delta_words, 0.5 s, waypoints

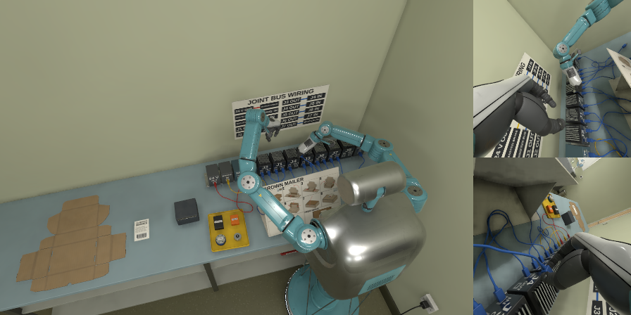R 301 1308 1066, -12 97 23, -87 1 -49, 4, tips 15 32 124, 16 57 125, 7 44 63. L 120 1054 978, 0 100 0, -71 -1 -70, 16, tips 15 -25 124, 15 -69 125, 7 -44 74. Base. Camera 1492, -4 78 63, 100 5 0

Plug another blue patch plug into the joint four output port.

R left 18 down 93 near 11 tipaway 4 cw 14 tipleft 2 close 4t502518494i503483493m500500500 L right 0t500500500i500499500m500500500 B500500500
